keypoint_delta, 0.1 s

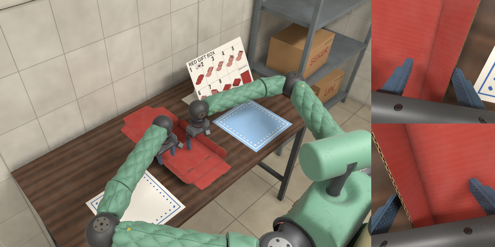R 56 1197 1177, 2 100 2, -74 3 -67, 108. L -91 1166 1042, 4 100 4, -74 5 -68, 62. Base. Camera 1214, 0 68 74, 100 0 0

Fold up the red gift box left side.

R497509497509496507502503502 L506498506507500505500498499 B500500500
